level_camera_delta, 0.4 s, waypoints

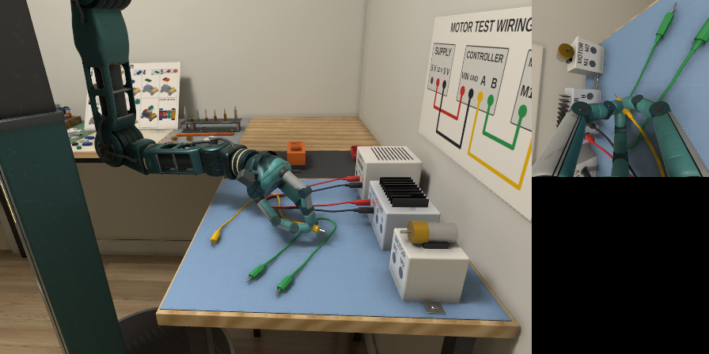R 69 319 540, 65 58 -48, -41 81 43, 4, tips 0 -4 147, 10 6 151, -13 8 151. Base. Camera 364, -1 39 92, 100 3 0

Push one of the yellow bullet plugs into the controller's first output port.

R549500508501451500496t500501499i487492491m514492492 B500500500
